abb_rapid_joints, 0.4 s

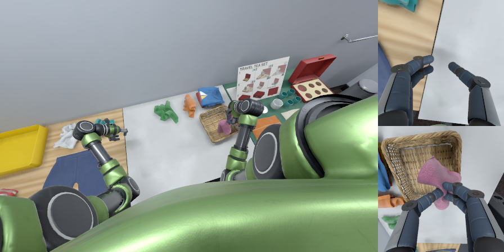R joints 32 -10 130 24 -87 146, 398 -363 977, 0 0 -100, -99 -15 0, 0, tips 0 -4 143, 12 11 145, -12 11 145. L joints 24 6 100 44 -105 86, 504 323 907, 14 0 -99, 18 -98 2, 28, tips 0 23 146, 12 -22 146, -12 -22 146. Torso joints 697. Base. Camera 92 -17 1682, 42 -12 -90, -27 -96 0
T_ROB_R: MoveAbsJ [31.6,-9.7,129.6,24.4,-87.3,146.0], vmax, fine, tool0;
T_ROB_R: g_MoveTo 0.0;
T_ROB_R: Set_thumb [0.0,-3.9,142.6];
T_ROB_R: Set_index [11.5,11.0,145.1];
T_ROB_R: Set_middle [-11.5,11.4,144.8];
T_ROB_L: MoveAbsJ [24.4,6.0,99.9,43.7,-105.0,85.6], vmax, fine, tool0;
T_ROB_L: g_MoveTo 28.2;
T_ROB_L: Set_thumb [0.0,23.4,145.5];
T_ROB_L: Set_index [11.5,-22.0,146.2];
T_ROB_L: Set_middle [-11.5,-21.9,146.4];
Set_torso [697.3];
Set_base [0.0,0.0,0.0];

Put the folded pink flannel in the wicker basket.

T_ROB_R: MoveAbsJ [31.2,-9.9,127.8,23.7,-86.0,145.6], vmax, fine, tool0;
T_ROB_R: Set_thumb [0.0,16.9,129.6];
T_ROB_R: Set_index [11.5,-6.0,137.1];
T_ROB_R: Set_middle [-11.5,-6.0,137.1];
T_ROB_L: g_MoveTo 28.1;
T_ROB_L: Set_thumb [0.0,23.3,145.5];
T_ROB_L: Set_index [11.5,-21.8,146.2];
T_ROB_L: Set_middle [-11.5,-21.8,146.4];
Set_base [0.0,0.1,0.0];
